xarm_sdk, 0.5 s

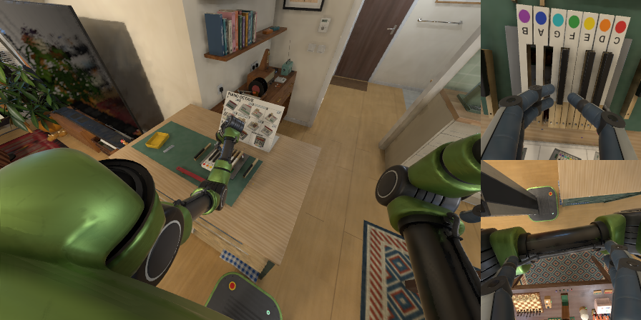R 270 -206 1447, 0 0 -100, 100 0 0, 126, tips 0 -75 146, 12 74 147, -12 74 147. L 635 453 981, 0 0 -100, -2 100 0, 19, tips 0 19 145, 12 -18 147, -12 -18 147. Base. Head 30 48. Camera 104 40 1663, 58 33 -75, 50 -87 0
right.set_servo_cartesian([270.3, -206.4, 1446.9, -179.9, 0.1, 90.0])
right.set_gripper_position(850)
right.move_thumb(0.0, -74.8, 145.6)
right.move_index(11.5, 73.6, 146.7)
right.move_middle(-11.5, 73.6, 146.7)
left.set_servo_cartesian([635.2, 452.7, 981.0, 179.8, -0.1, -179.1])
left.set_gripper_position(131)
left.move_thumb(0.0, 18.9, 145.4)
left.move_index(11.5, -17.6, 146.6)
left.move_middle(-11.5, -17.8, 146.9)
base.move(0.0, 0.0, 0.0)
head.move(29.9, 48.0)

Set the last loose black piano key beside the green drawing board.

left.set_servo_cartesian([636.1, 453.0, 962.7, 179.8, -0.1, -179.1])
left.set_gripper_position(73)
left.move_thumb(0.0, 14.4, 144.6)
left.move_index(11.5, -14.2, 145.8)
left.move_middle(-11.5, -13.4, 146.1)
base.move(-0.1, 0.0, 0.0)
